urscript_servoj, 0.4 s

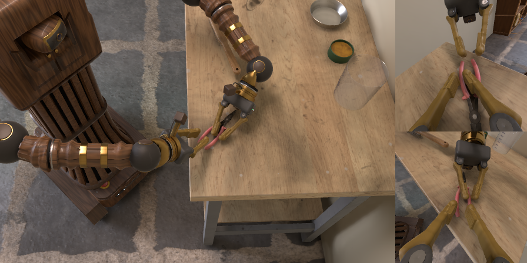R joints 89 6 81 53 138 45 -60, 603 114 39, 8 79 -60, 99 -10 -1, 18. L joints 84 34 80 49 -20 -65 86, 628 171 17, 11 -88 -47, -99 -12 0, 8. Torso joints 340. Camera 908 -234 954, -31 35 -88, 73 68 1
servoj([1.5453, 0.1081, 1.4124, 0.9184, 2.4168, 0.7769, -1.0492]) # right
rq_move(209) # right
servoj([1.4653, 0.6006, 1.3918, 0.8533, -0.3421, -1.1273, 1.5097]) # left
rq_move(234) # left
set_torso([0.340])

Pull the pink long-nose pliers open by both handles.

servoj([1.5092, 0.0703, 1.4064, 0.8910, 2.4024, 0.7464, -1.0644]) # right
servoj([1.4611, 0.5962, 1.3899, 0.8504, -0.3437, -1.1285, 1.5086]) # left
rq_move(240) # left
